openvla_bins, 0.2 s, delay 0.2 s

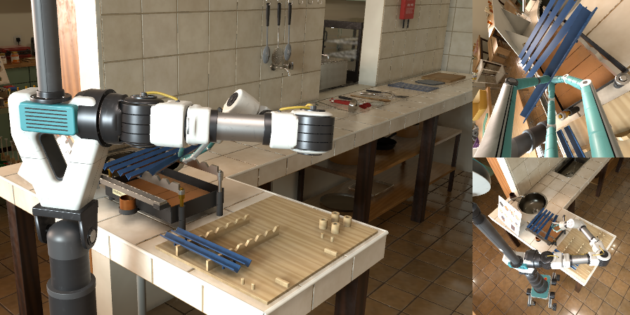R -169 -1 1713, -64 50 58, 61 79 -2, 0, tips 0 -8 198, 4 3 199, -4 3 199. Base. Camera 743, 2 -95 -31

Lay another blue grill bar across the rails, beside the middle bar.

121 131 140 129 138 134 12 128 128 128 128 128 128 128 128 128 128 128 128
